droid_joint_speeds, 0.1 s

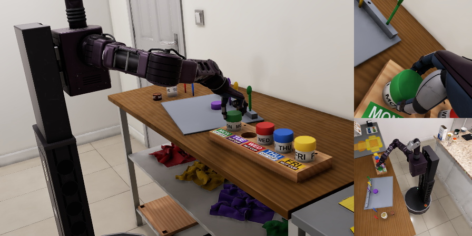R joints 73 80 -90 116 -132 51 -124, 463 -327 87, 0 -1 -100, 100 -6 0, 51, tips 12 7 104, 20 70 105, 5 71 105, -9 36 47, -18 35 43. Torso joints 698. Base. Camera -275 -1372 549, 42 84 -34, 88 -47 -9

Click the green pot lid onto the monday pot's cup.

[-0.11, -0.05, -0.04, -0.09, -0.11, -0.12, 0.06, 0.55, 0.000, 0.000, 0.000, 0.000, 0.000, 0.000, 0.000, 0.000, 0.000, 0.000, 0.000, 0.000, 0.000, 0.000, 0.000, -0.001, 0.000, 0.000, 0.00]
